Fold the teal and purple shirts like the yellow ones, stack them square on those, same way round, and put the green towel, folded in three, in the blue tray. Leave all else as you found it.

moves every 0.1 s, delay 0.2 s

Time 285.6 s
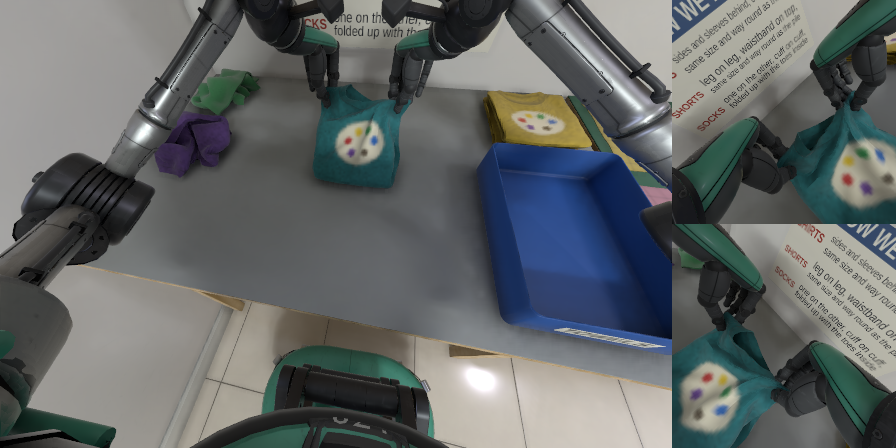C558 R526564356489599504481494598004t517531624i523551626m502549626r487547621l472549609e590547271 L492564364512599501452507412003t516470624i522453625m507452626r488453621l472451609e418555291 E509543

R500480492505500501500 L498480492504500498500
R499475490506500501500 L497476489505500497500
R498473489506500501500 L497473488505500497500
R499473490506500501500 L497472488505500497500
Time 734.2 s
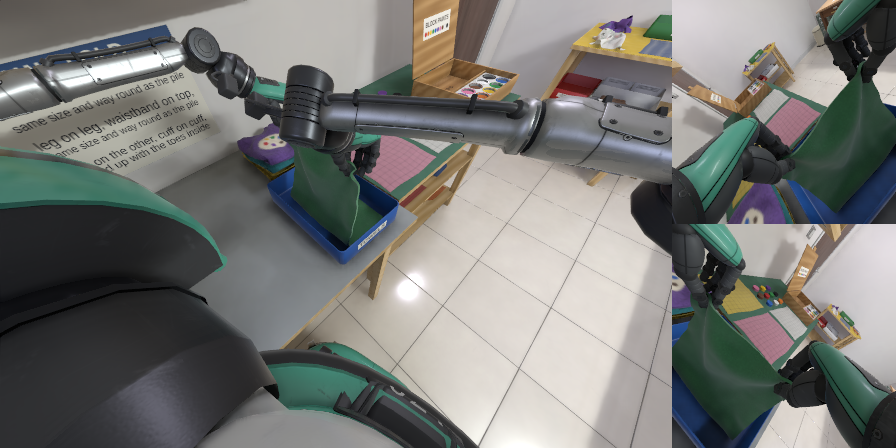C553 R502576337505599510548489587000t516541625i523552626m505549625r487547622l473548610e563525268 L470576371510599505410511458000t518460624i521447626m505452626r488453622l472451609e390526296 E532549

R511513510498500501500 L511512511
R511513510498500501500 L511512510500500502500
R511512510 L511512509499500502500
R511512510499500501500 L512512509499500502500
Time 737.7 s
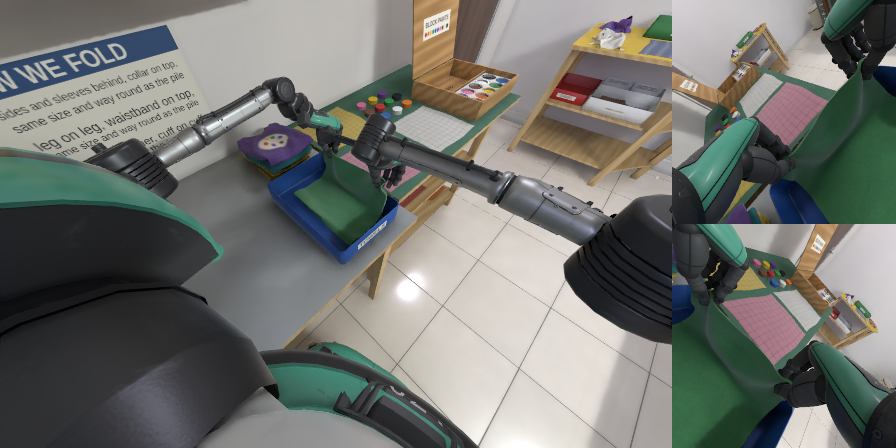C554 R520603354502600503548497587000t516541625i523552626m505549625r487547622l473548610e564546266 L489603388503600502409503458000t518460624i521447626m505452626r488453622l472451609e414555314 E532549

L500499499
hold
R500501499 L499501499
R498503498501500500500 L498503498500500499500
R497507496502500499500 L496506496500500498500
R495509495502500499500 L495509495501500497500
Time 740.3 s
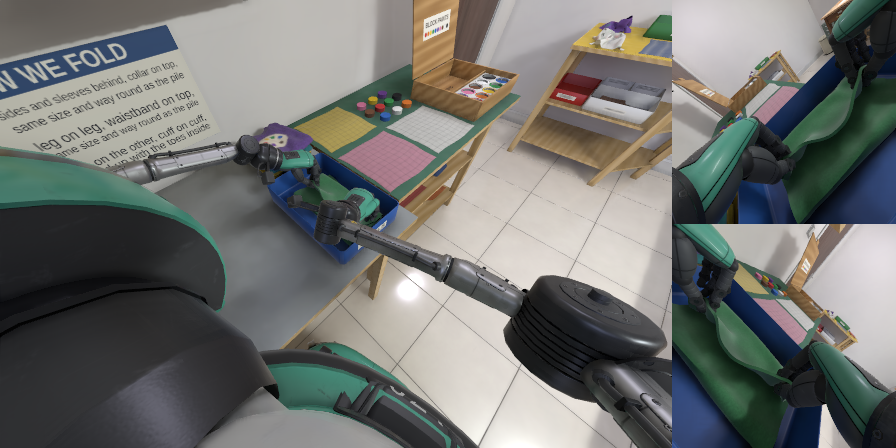C553 R505620340513596523547473584000t516541625i523552626m505549625r487547622l473548610e557570258 L474620374524596511413527460000t518460624i521447626m505452626r488453622l472451609e395549298 E532549

hold
hold
hold
R502494501 L501494500
R503488502499500501500 L502488502500500501500
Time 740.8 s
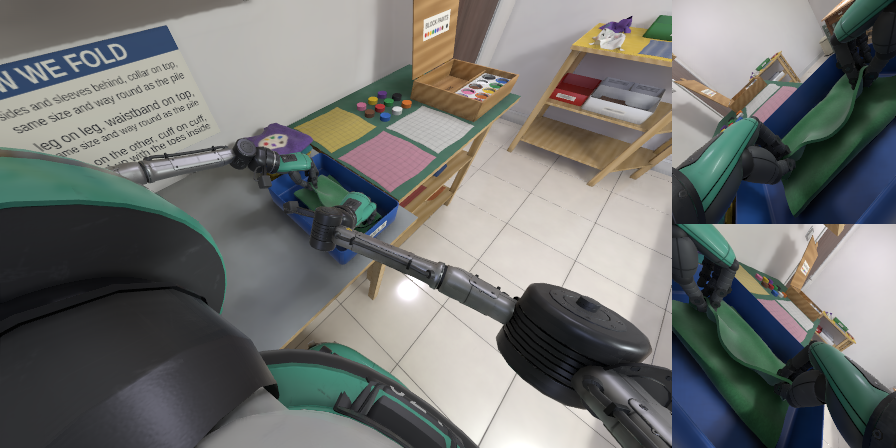C553 R504621339513596524547473584000t516541625i523552626m505549625r487547622l473548610e557571257 L473621374524596511413527460000t518460624i521447626m505452626r488453622l472451609e394549298 E532549

R504481504498500501500 L505481504499500502500
R505477505497500502500 L506477505499500503500
R505474505496500502500 L505474504498500504500
R504473504496500502500 L504473503
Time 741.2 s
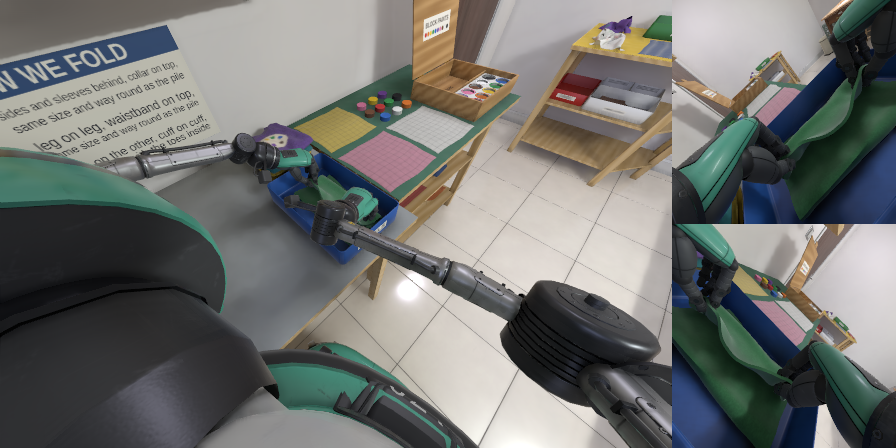C553 R506616340512597522547475585000t516541625i523552626m505549625r487547622l473548610e558569258 L474616375523597510412525459000t518460624i521447626m505452626r488453622l472451609e394546299 E532549

R502473502e505484509 L502473502499500503500
R501473500499500501500e507479510 L501473500499500502500
R499473499499500500500e505480509 L499473499
R499473498498500501500e503480508 L498473498499500501500
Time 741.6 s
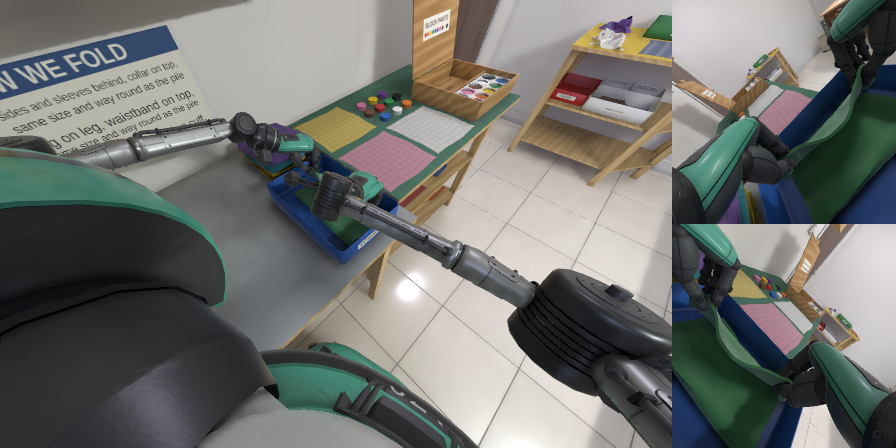C553 R507605342510598518548479585000t516541625i523552626m505549625r487547622l473548610e561563261 L475605376518598509411520459000t518460624i521447626m505452626r488453622l472451609e394541300 E532549

R497473497e503478509 L498473497
R497472497e504475509 L497472498499500501500
R496473497499500500500e503474509 L497473497499500501500
R496473497e502473508 L496473497
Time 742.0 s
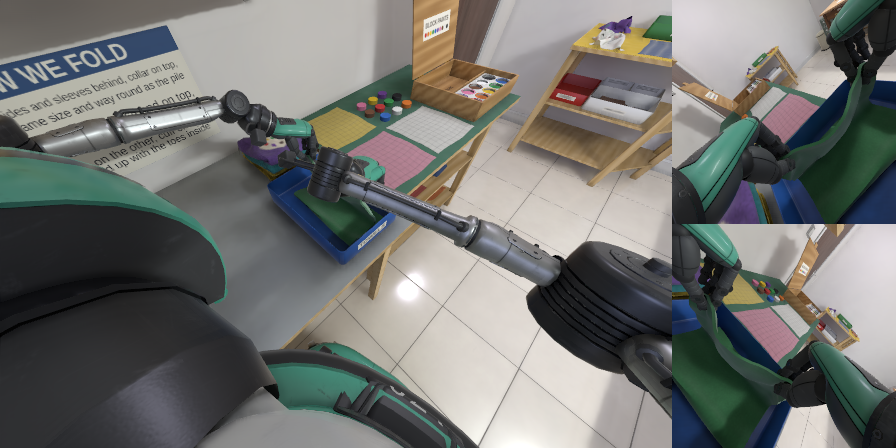C553 R506594341509598517548481586000t516541625i523552626m505549625r487547622l473548610e562555264 L474594375517598508411519459000t518460624i521447626m505452626r488453622l472451609e393534300 E532549

R496474496499500501500e501473507 L496474496500500501500
R495474495e501473505 L495474495
R494474493e499473505 L494474494
R493475493e499473504 L493475493
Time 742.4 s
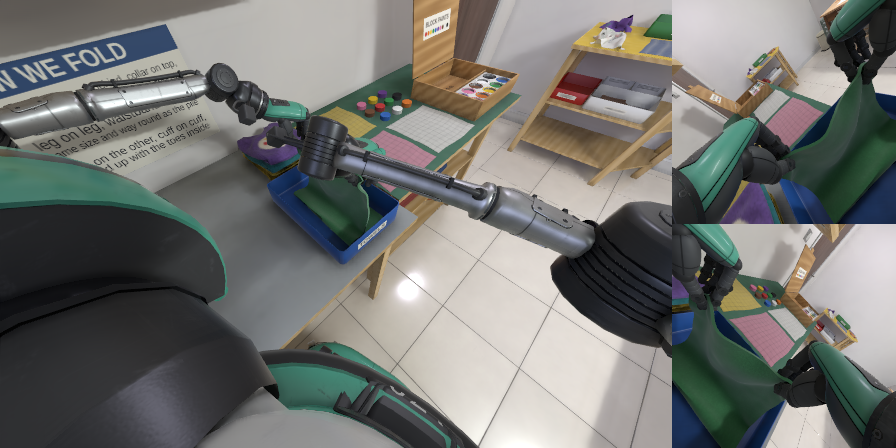C553 R505584339508598516548482586000t516541625i523552626m505549625r487547622l473548610e563544267 L473584374516598508411517458000t518460624i521447626m505452626r488453622l472451609e391525297 E532549

R492475493e497472504 L493476492
R492475493e496472503 L492475492
R491475492e495472502 L491475492
R492476491e495473501 L491476492
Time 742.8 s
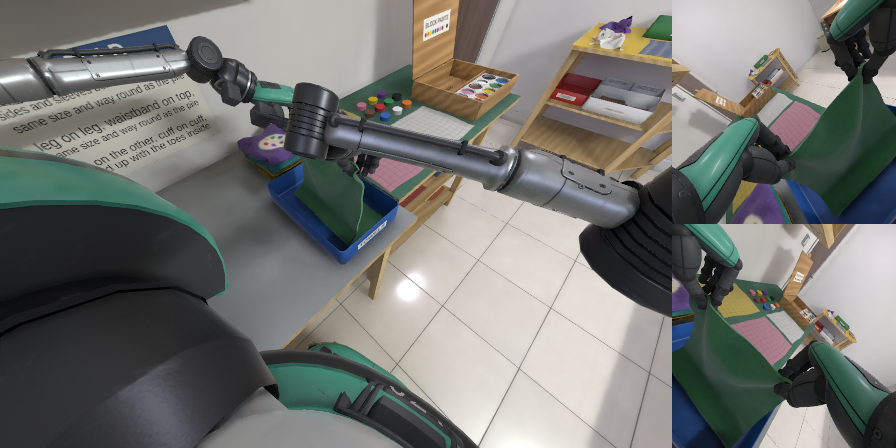C553 R502574337508598516548482586000t516541625i523552626m505549625r487547622l473548610e562533269 L470574371516598508411517458000t518460624i521447626m505452626r488453622l472451609e390515293 E532549

R493480492e496478500 L493481492
R495486495e495483500 L495486495
R497493498 L498493498
L499497499
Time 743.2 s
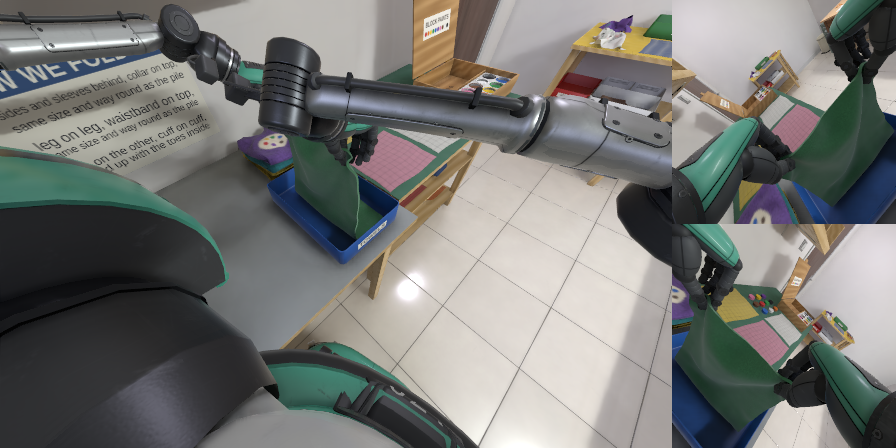C553 R499565334508598516548482586000t516541625i523552626m505549625r487547622l473548610e561523269 L467565368516598508411518458000t518460624i521447626m505452626r488453622l472451609e389509289 E532549

R500499500
hold
hold
hold
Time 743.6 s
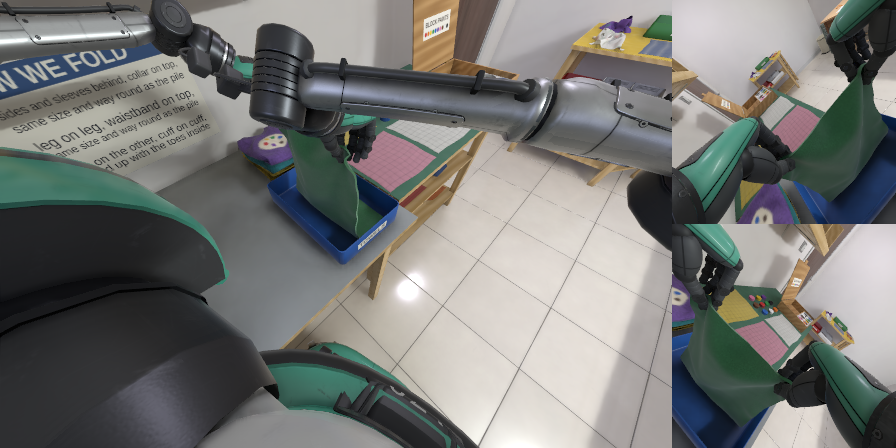C553 R498564333508598515548483586000t516541625i523552626m505549625r487547622l473548610e561523268 L466564367516598507411517458000t518460624i521447626m505452626r488453622l472451609e389509288 E532549

hold
hold
hold
hold
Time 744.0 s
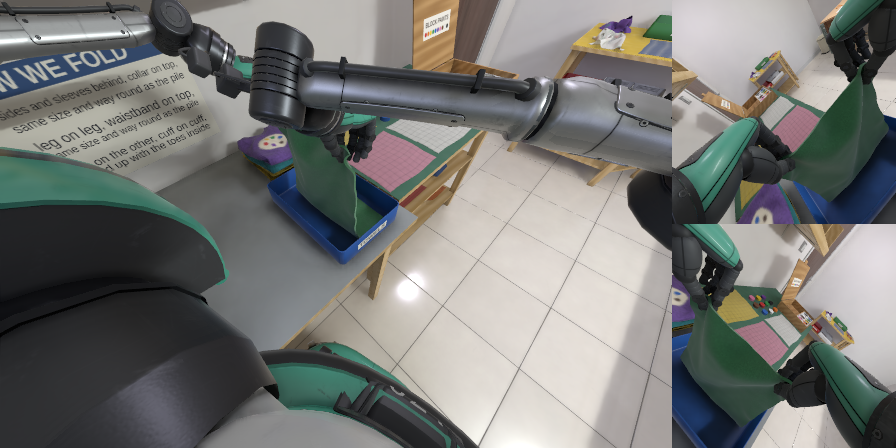C553 R498564333508598515548482586000t516541625i523552626m505549625r487547622l473548610e561523269 L466564368516598507411517458000t518460624i521447626m505452626r488453622l472451609e389509288 E532549

hold
hold
hold
hold
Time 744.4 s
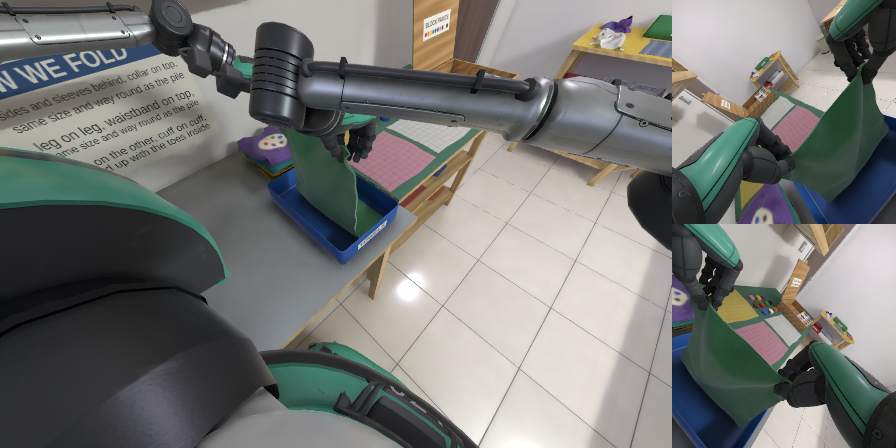C553 R498564333508598515548482586000t516541625i523552626m505549625r487547622l473548610e561523269 L466564368516598507411517458000t518460624i521447626m505452626r488453622l472451609e389509288 E532549

hold
hold
R503502502499500500500 L502502502
R505504504 L505504505500500501500
R508508507498500501500 L508507508499500502500
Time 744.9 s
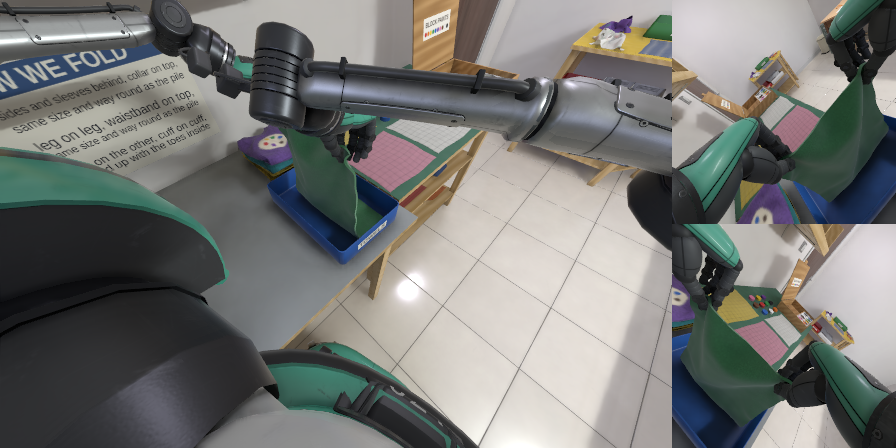C553 R498564334508599515548483586000t516541625i523552626m505549625r487547622l473548610e561523269 L467564368516598507411517458000t518460624i521447626m505452626r488453622l472451609e389510289 E532549

R510509510498500501500 L511509510499500503500
R512511511498500501500 L512511510499500503500
R512510510498500501500 L511511510499500502500
R510510509498500502500 L510509509499500502500
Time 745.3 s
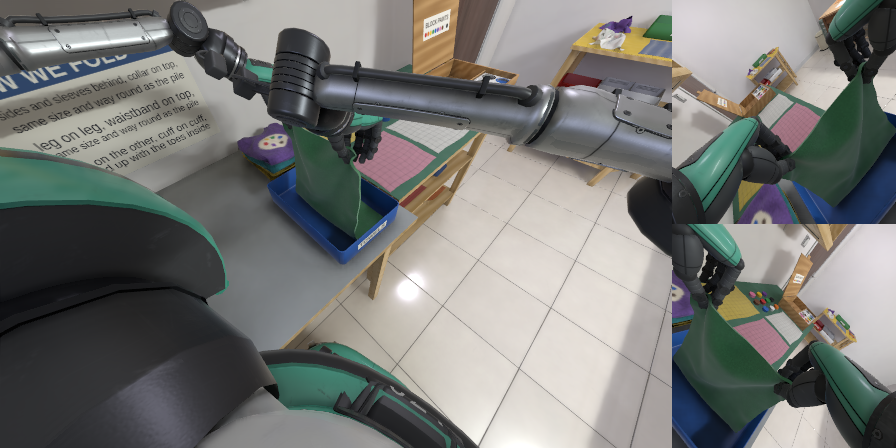C553 R502568337507599512548486586000t516541625i523552626m505549625r487547622l473548610e562525268 L470568371512599506410514458000t518460624i521447626m505452626r488453622l472451609e391515295 E532549

R509508508498500502500 L507508509e505517511
R509509508498500501500 L506509509500499502500
R510510509498500501500 L509509510500499502500
R511511510498500501500 L512510509499500502500
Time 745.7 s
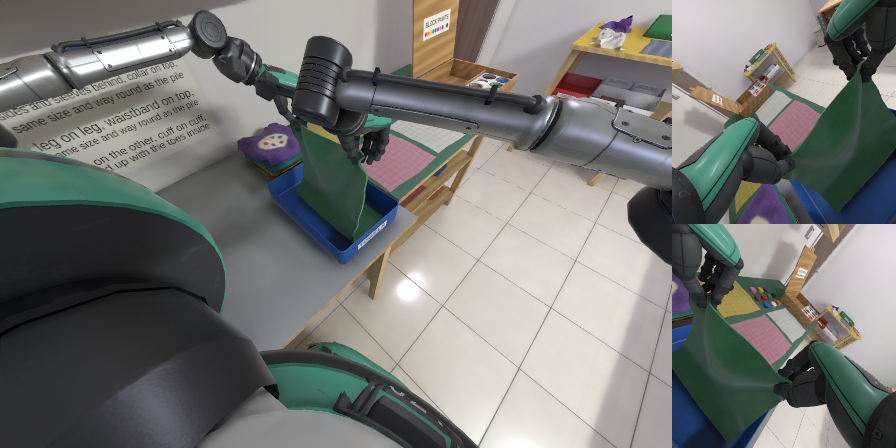C554 R506572340505599509548489587000t516541625i523552626m505549625r487547622l473548610e564527268 L474572375510599505410511458000t518460624i521447626m505452626r488453622l472451609e394521300 E532549

R511511510 L512511510499500502500
R511512510498500501500e503503499 L511512510499500502500
R511512510498500501500 L510512510500500502500
R511511510498500501500 L510512509500500502500
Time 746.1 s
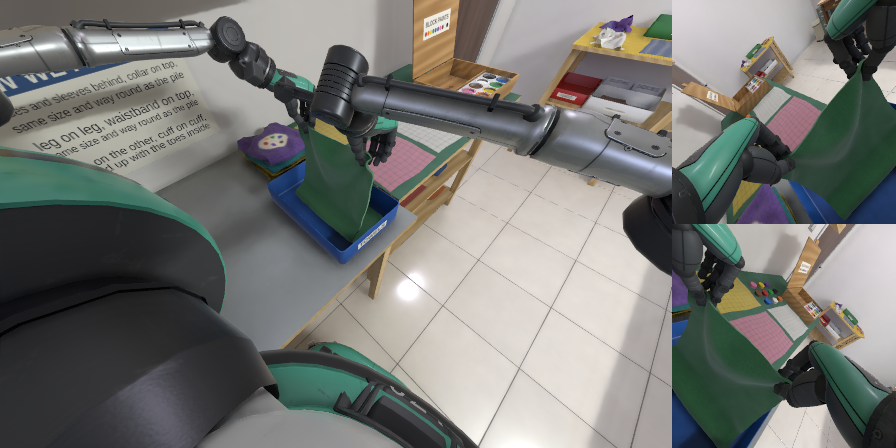C553 R510577344504600507548492587000t516541625i523552626m505549625r487547622l473548610e565530268 L478576379507600503410507458000t518460624i521447626m505452626r488453622l472451609e401513305 E532549

R510512509499500501500 L510512509500500502500
R509511508499500501500 L510511508499500501500
R508509506499500501500 L508508507499500501500
R505505505499500501500 L505505505
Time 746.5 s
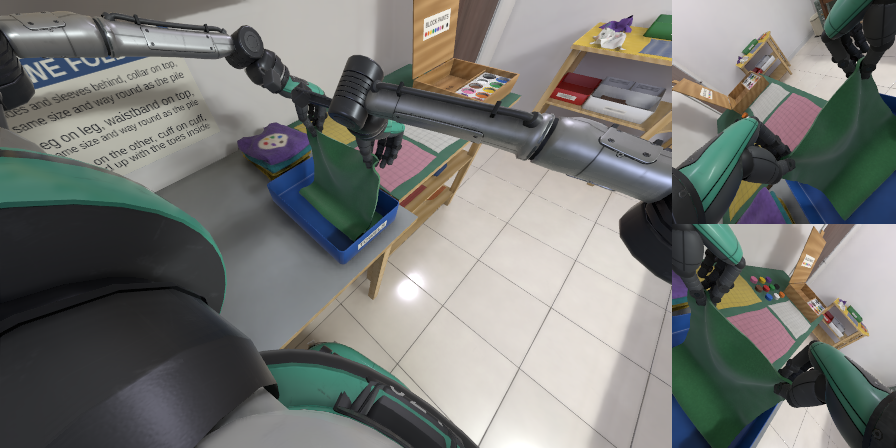C553 R514581348503600504549495587000t516541625i523552626m505549625r487547622l473548610e566532268 L482581382504600502409504458000t518460624i521447626m505452626r488453622l472451609e407510311 E532549

R502502502 L502502502
hold
hold
hold
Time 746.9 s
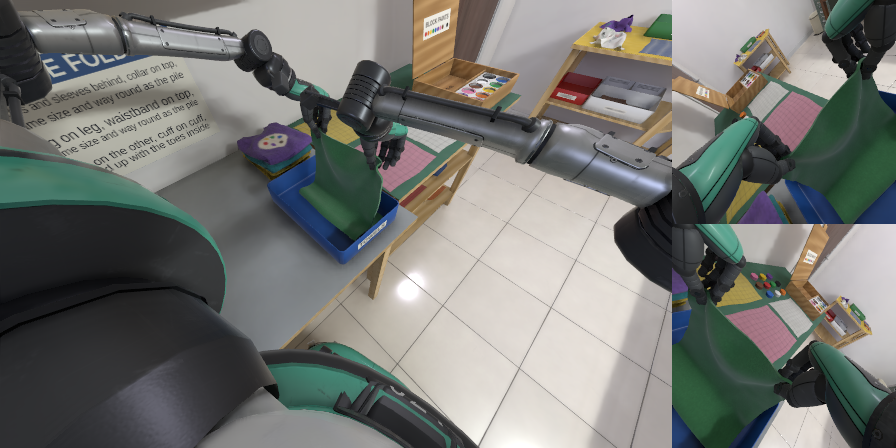C554 R515583349502600503548496587000t516541625i523552626m505549625r487547622l473548610e566533267 L484583384503600501409504458000t518460624i521447626m505452626r488453622l472451609e410510312 E532549

hold
hold
hold
hold
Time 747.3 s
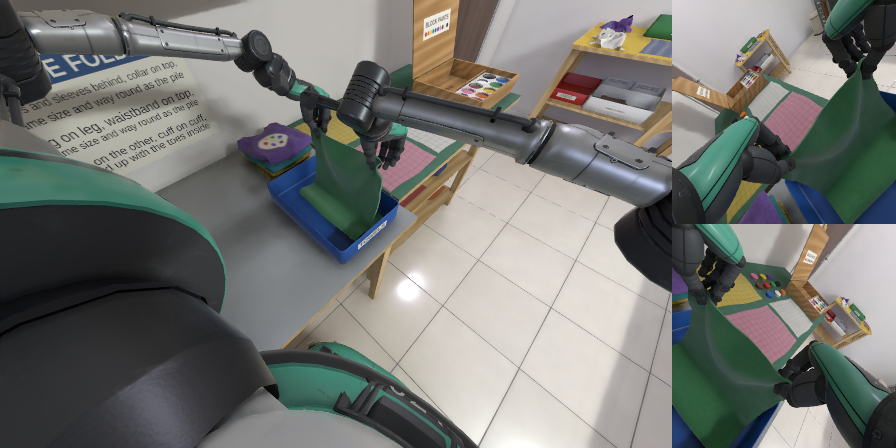C553 R515583349502600503549496587000t516541625i523552626m505549625r487547622l473548610e566533267 L484583384503600501409504458000t518460624i521447626m505452626r488453622l472451609e410510312 E532549

Le497508501
Le493513499
L499500500e492519500
L499500500e493519500
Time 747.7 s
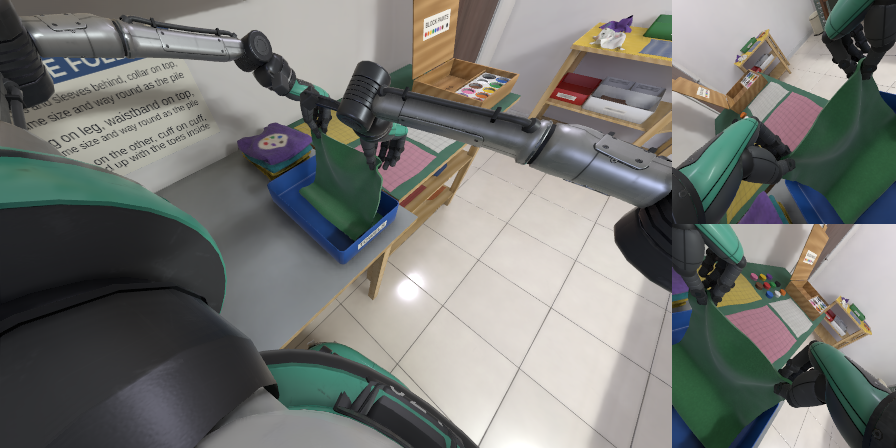C553 R515583349502600503549496587000t516541625i523552626m505549625r487547622l473548610e566533268 L484583384503600501409504458000t518460624i521447626m505452626r488453622l472451609e408513312 E532549

Le493518499
L499499500e495516500
Le495515500
L499499500500499501500e496514501
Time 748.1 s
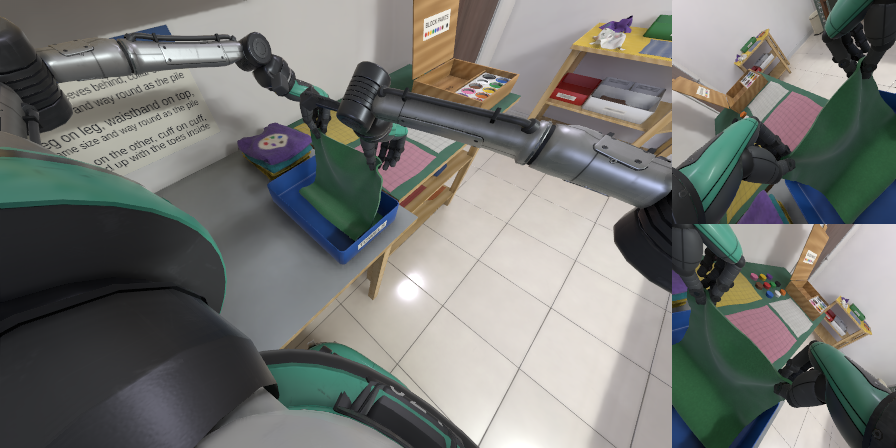C553 R515583349502600503549496587000t516541625i523552626m505549625r487547622l473548610e566533267 L484583383504600501409504458000t518460624i521447626m505452626r488453622l472451609e406520312 E532549

L499500500e498509501
Le499505501
hold
hold
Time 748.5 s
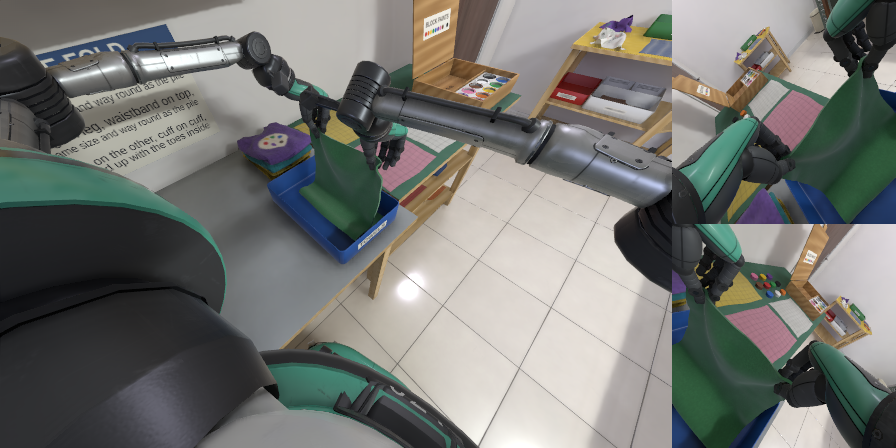C554 R515583349502600503549496587000t516541625i523552626m505549625r487547622l473548610e566533267 L484583384503600501409503458000t518460624i521447626m505452626r488453622l472451609e405523312 E532549

hold
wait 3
R502502502 L502501501
R504504504499500500500 L504504503
R507507506 L507507506e510495508
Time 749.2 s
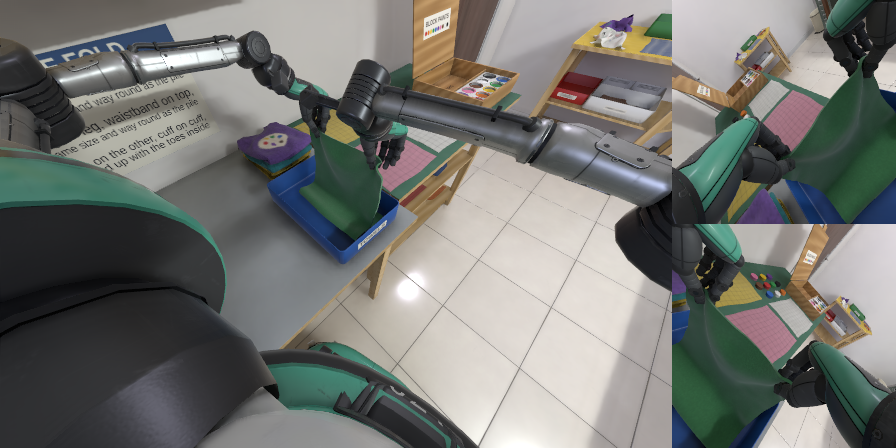C554 R516583350502600503549496587000t516541625i523552626m505549625r487547622l473548610e566533268 L484583384503600501409503458000t518460624i521447626m505452626r488453622l472451609e405523312 E532549

R508509508499500501500 L510509509500501501500e514492510
R510510509499500501500e499502500 L511510510e518489511
R509512509499500501500e499506501 L510512508499500501500e518491510
R508511508499500501500 L508510508499500501500e516494509
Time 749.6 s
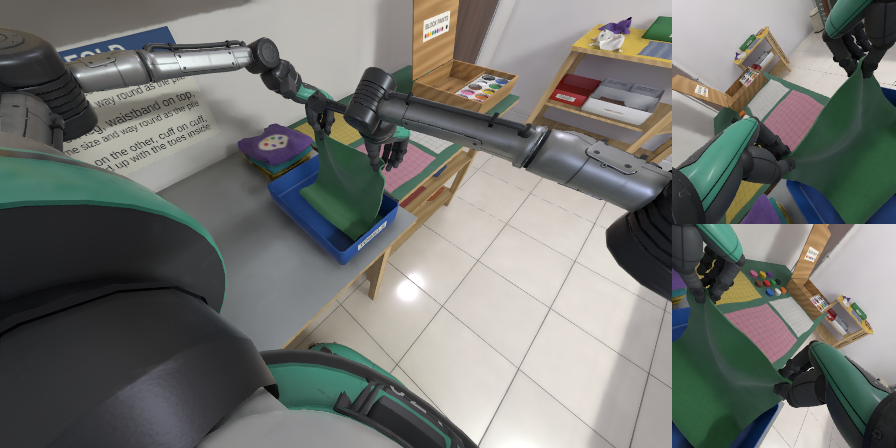C553 R519587353501600502549498587000t516541625i523552626m505549625r487547622l473548610e566535268 L487587387502600501409502459000t518460624i521447626m505452626r488453622l472451609e411522316 E532549

R506511506 L507510506500500501500e512498507
R504512503500501500500 L504512504e509500505
R502514501 L501514501501499500500e505501503
R501515501501501499500e498513499 L500515501501499499500e504500502
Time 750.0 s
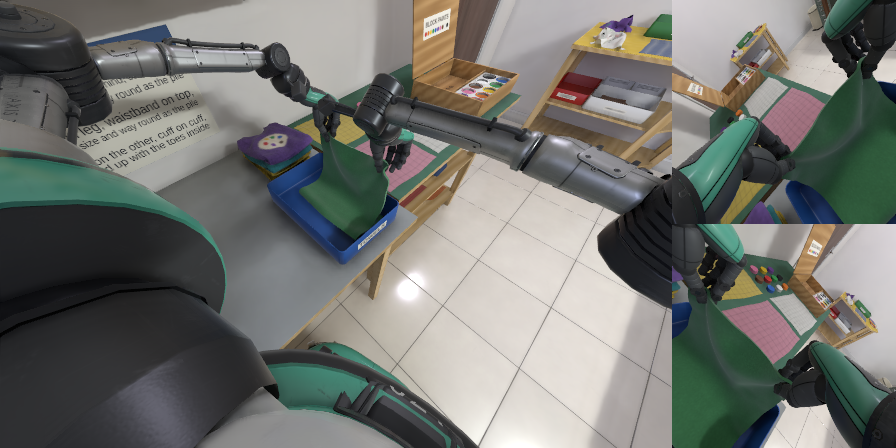C553 R521592355500600500549500587000t516541625i523552626m505549625r487547622l473548610e565536268 L490592389501600500409501458000t518460624i521447626m505452626r488453622l472451609e416520318 E532549

R501515501502501499500e498517498 L501515500501499498500e503499502
R500516499502501499500 L500515500501499497500e501502501
R499515499503501499500 L499515499e500503500
R497515497503501499500e498514499 L497515497501499498500e497505499
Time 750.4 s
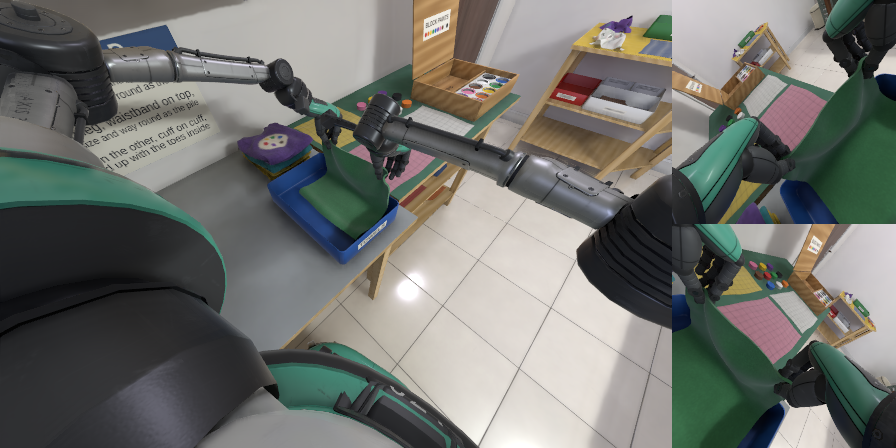C553 R521598356501600502550497587000t516541625i523552626m505549625r487547622l473548610e564542267 L490598390503600502410504457000t518460624i521447626m505452626r488453622l472451609e417520319 E532549

R495514495502501499500e498517497 L495513495502499498500e494505497
R493513493502501498500e497515498 L493513493501499497500e491504496
R492512492503501498500e497511498 L492512492501499497500e491502495
R491512491e497513497 L492512492501499497500
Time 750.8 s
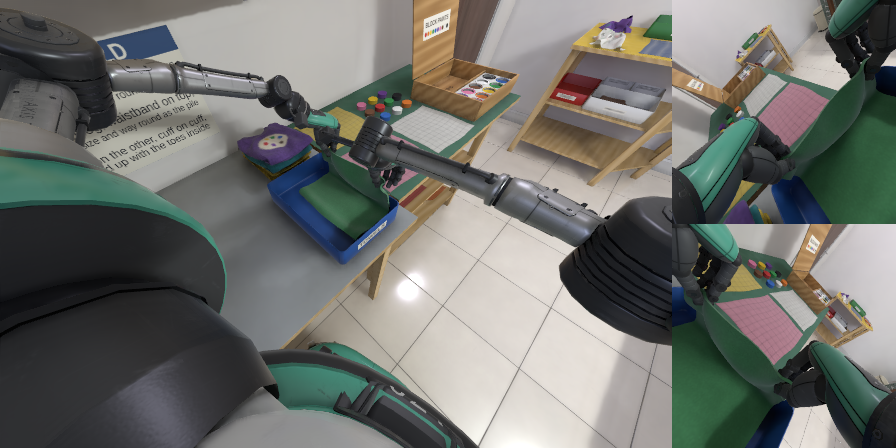C553 R520604354503600505551494586000t516541625i523552626m505549625r487547622l473548610e563547266 L488603388506600503410507456000t518460624i521447626m505452626r488453622l472451609e415522318 E532549

R492511492502501499500e497516496 L492511492
R492512492502501499500 L491512492501499498500
R491512492502501498500 L491511492501499498500
R491510492502501498500e495512497 L491510492501499497500
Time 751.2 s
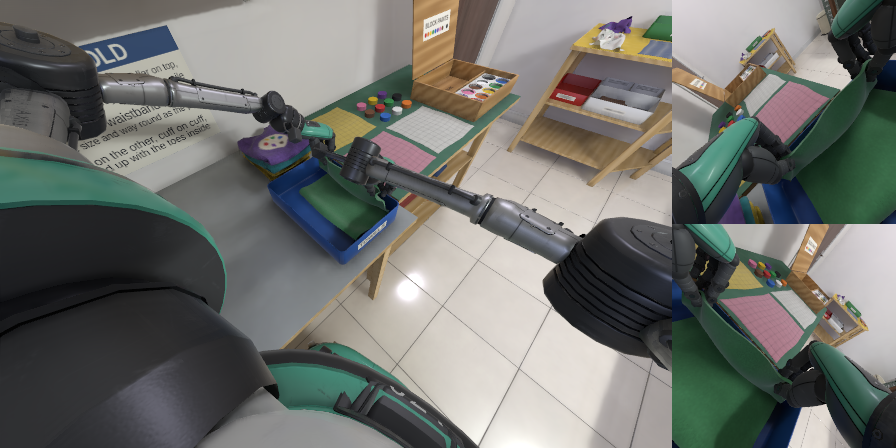C553 R517608351505600509552490585000t516541625i523552626m505549625r487547622l473548610e562553265 L485608385509599505411510455000t518460624i521447626m505452626r488453622l472451609e411524316 E532549

R490510491502500499500e495516495 L491510491501500497500e490505493
R491510490503500499500e496514495 L490510490501500498500e491504493
R491509490503501498500e495510496 L491509491502500498500e490504493
R490509491e494512496 L490510490501499498500
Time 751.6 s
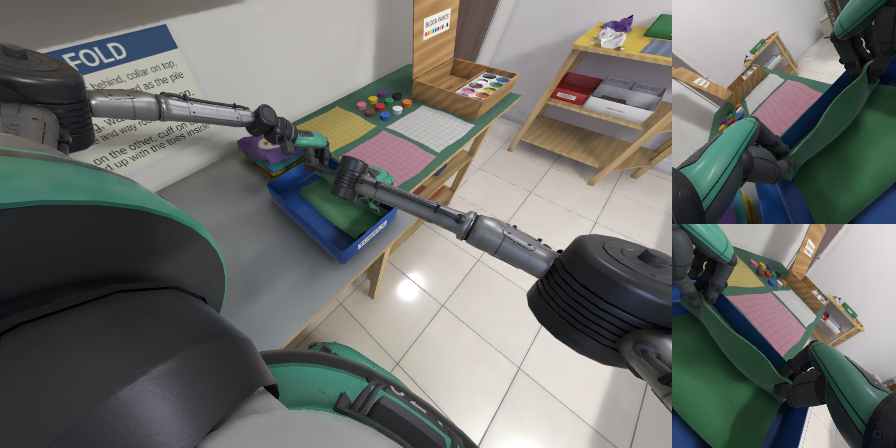C553 R513613348507599512552486584000t516541625i523552626m505549625r487547622l473548610e561558263 L482613382513599507412514455000t518460624i521447626m505452626r488453622l472451609e407526314 E532549

R490509491501500499500e493515495 L490509491501500498500
R490508491502500499500e495513495 L490507491501500498500
R490508490502500499500 L490507491501500498500e489504490
R489508489502500499500e494511495 L489508490501500498500e491504491
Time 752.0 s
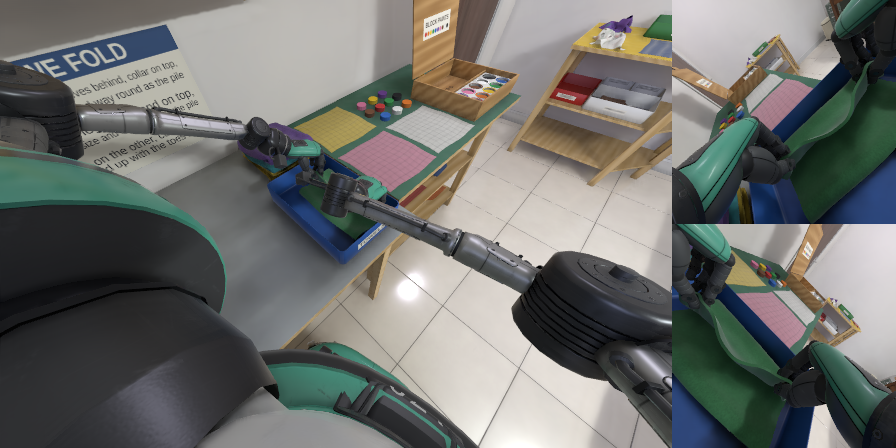C553 R509616344509599514552483583000t516541625i523552626m505549625r487547622l473548610e558563262 L478616378516598508413518454000t518460624i521447626m505452626r488453622l472451609e403529310 E532549

R490506490502500499500e493514493 L490507490501500498500e491503492
R491506491e493513495 L492505492501500498500e492504492
R494504494501500499500 L494504494
R497502497 L497502497500500499500
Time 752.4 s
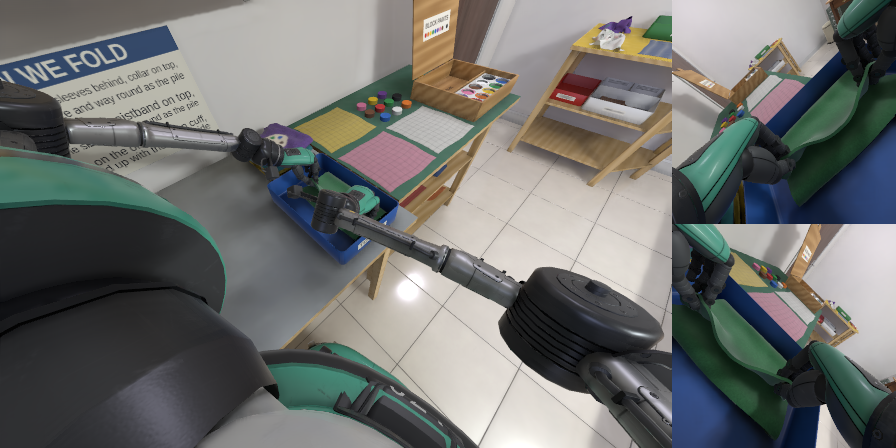C553 R505619340510598517552480583000t516541625i523552626m505549625r487547622l473548610e556568260 L474619375518598510413521455000t518460624i521447626m505452626r488453622l472451609e399531307 E532549

R499501499
hold
L500500499
hold
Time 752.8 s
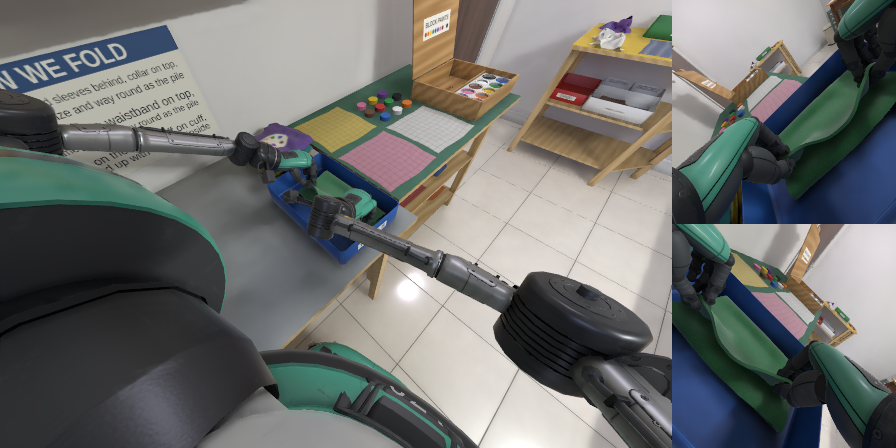C553 R504620340511598517552479583000t516541625i523552626m505549625r487547622l473548610e555568259 L473620374519598510413521455000t518460624i521447626m505452626r488453622l472451609e398531306 E532549

Rt503529485i496480491m500493496r500502500l499502500 Lt501471486i499518492m500508495r500498500l500499500
Rt501513494i497495498m500503499r499510501l497508501 Lt499487494i500506497m499498498r499490501l498492501
Rt500494499i499508499m500514501r499514500l499516500 Lt497506499i501491500m499487500r500486500l499485501
Rt500486500i499511499m500512500r500516500l500517500 Lt497513500i501489500m500484500r500484500l500482500
Rt499483501i499514499m500515501 Lt496516501i501484500m499484500r500490499l501488499
Rt499488501i499509499r501507500l501506499 Lt498511501i501492499m499491500r500493499l501494499
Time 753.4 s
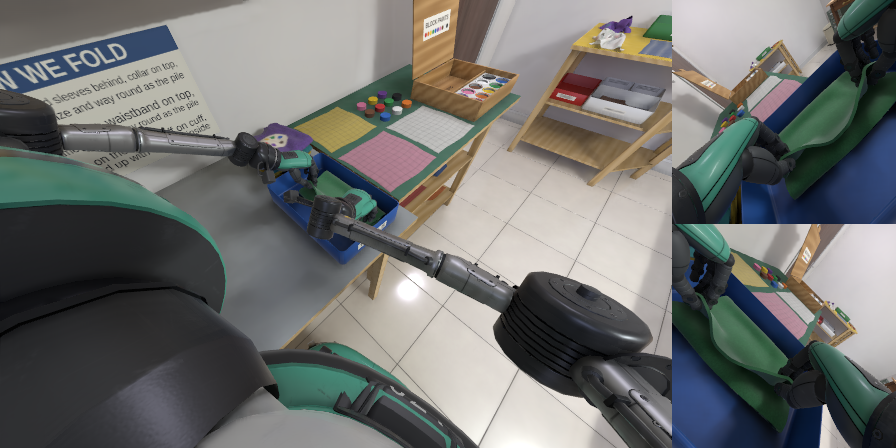C553 R504620340511598517552480583001t516540623i522557626m504556624r487557622l471559610e555568259 L473620374519598510413521455002t517461623i521443626m505445625r487442622l471440610e398531306 E532549

Rt500496501i500503500m500505501 Lt500504500i501498499m499497500
Lr500498500l501499500
R500500499t500501500l500501500 Lt500499500
R499500499m500499500 L499500499
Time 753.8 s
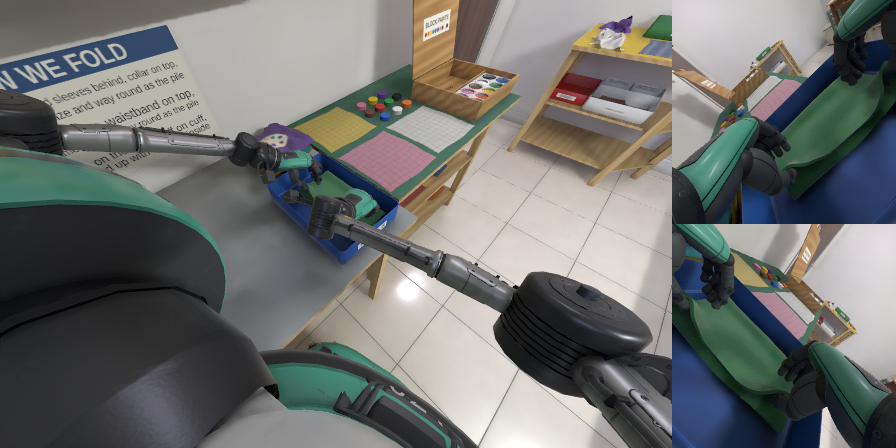C553 R504620340511598517552480583026t515526625i521567626m504567625r488566622l472568609e555568259 L473620374519598510414521455025t515473624i521433625m504433625r487433621l472431609e398531306 E532549

hold
R499500499 L499500499
R499501499 L499500499
R499501499
R499500499 L499500499
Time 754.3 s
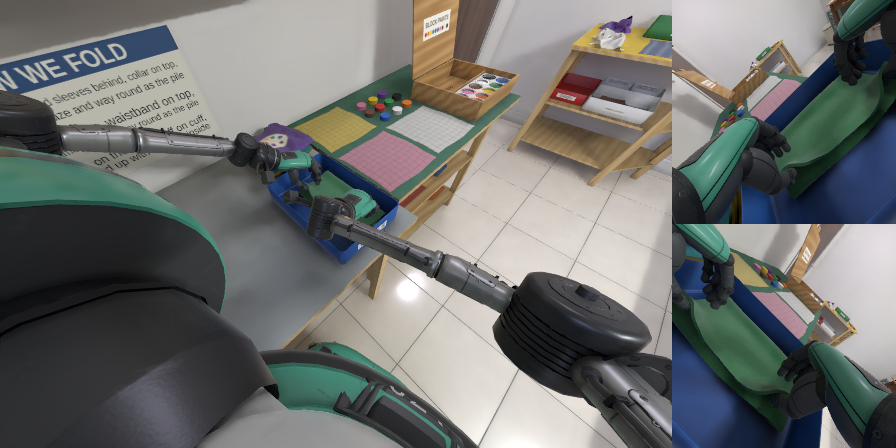C553 R504620339511598517552480583024t515527625i521567626m504566625r488567622l472569609e555568259 L473620374519598510414521455025t515473624i521433625m504433625r487433621l473431609e398532306 E532549

R499500499 L499500499
R499500499
L500500499
hold
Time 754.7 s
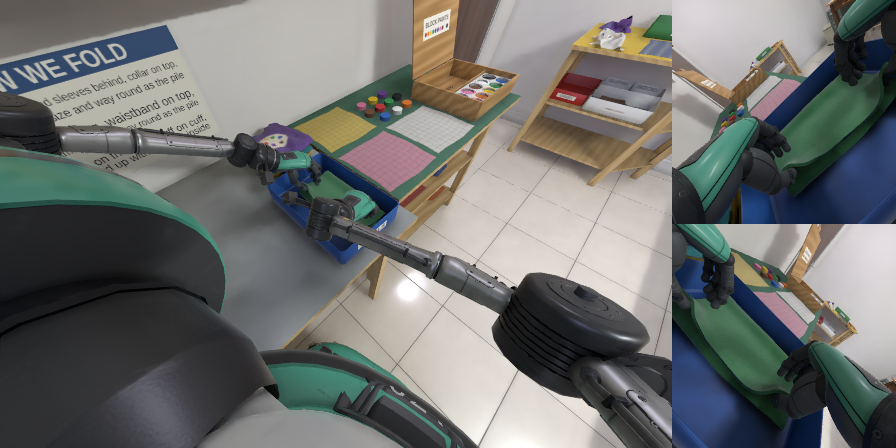C553 R504620339511598517552480583024t515527625i521567626m504566625r488567622l472569609e555569259 L472620373519598510414521455025t515473624i521433625m504433625r487433621l473431609e397532305 E532549

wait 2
R498499497 L498500498500500501500
R495499495499500501500 L495500495e496497498
R492499492498500501500 L492499492499500502500e494498494
R490499491497500502500 L491498491498500503500
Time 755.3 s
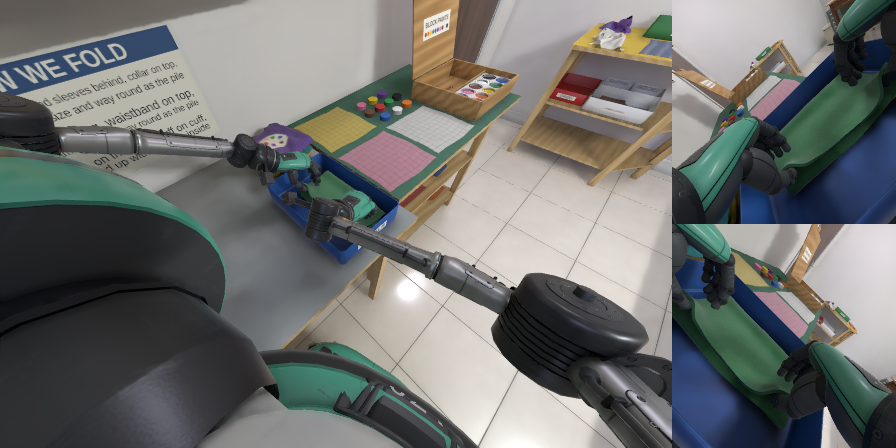C553 R503620338511598517552480583024t515527625i521567626m504566625r488567622l472569609e554569259 L472620373518598510413521455025t515473624i521433625m504433625r487433621l473431609e397531304 E532549

R490498491497500502500 L491498491498500503500
R492497493497500502500 L492497492498501503500
R494492495497499502500 L494493493498501503500
R495489496497499502500 L496489495498501504500
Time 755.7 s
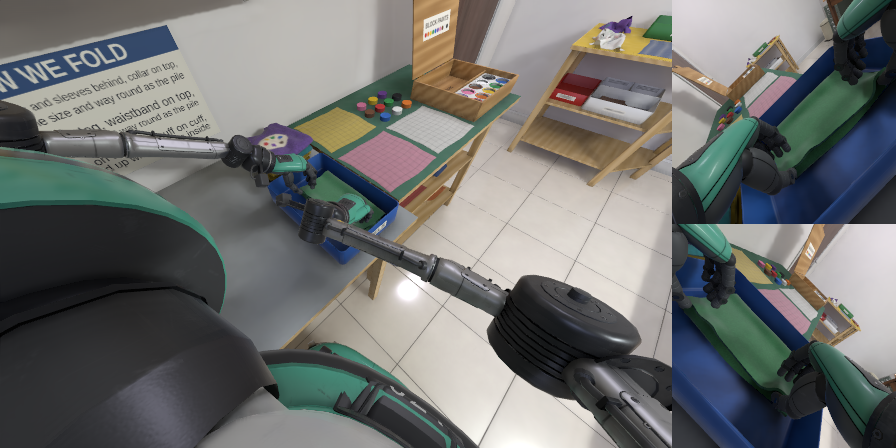C553 R499620335508599513553484584024t515527625i521567626m504566625r488567622l472569609e553569259 L468620369515599508413517454025t515473624i521433625m504433625r487433621l473431609e393533301 E532549

R497485497496499502500 L497486497498501504500e493513487
R497484497497499502500 L497484498498501504500
R499484499498499501500 L499484499
R500485500 L500485499
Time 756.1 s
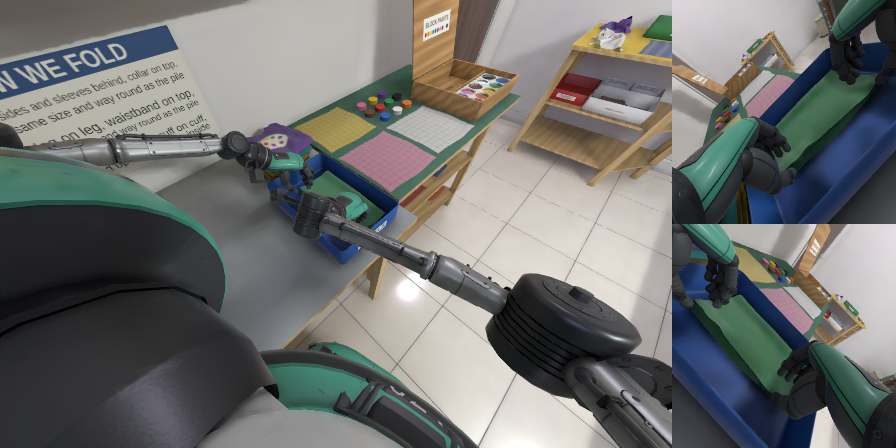C553 R497615333505599509552490585024t515527625i521567626m504566625r488567622l472569609e554568260 L466615367510599505411511455025t515473624i521433625m504433625r487433621l473431609e390537296 E532549

R500485500499499500500 L500486500500501501500
R500485500e503492504 L500486500
R501485500e504489505 L500485500
R501486500e504488505 L500485500
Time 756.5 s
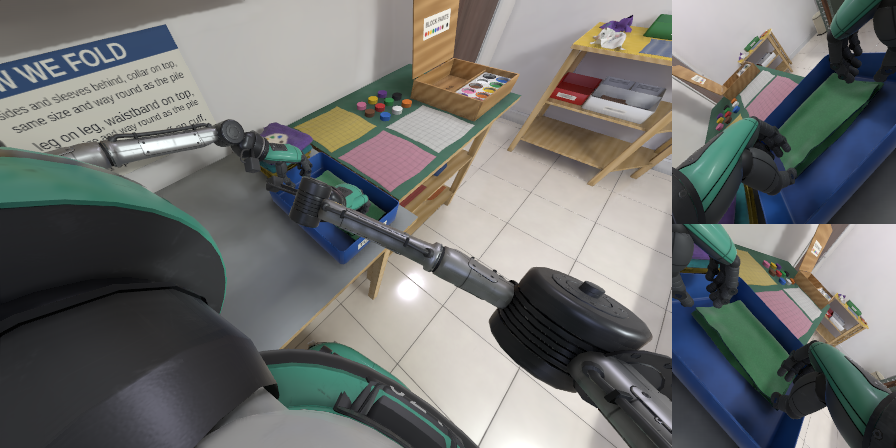C553 R497609333505600507551491586024t515527625i521567626m504566625r488567622l472569609e554566261 L466609367508600504411509456025t515473624i521433625m504433625r487433621l473431609e389539294 E532549

R501486500500499500500e504488505 L500485501
R500486500e504488505 L500486500500501500500
R501485501e504487505 L501485500
R501485500e504487505 L501485500
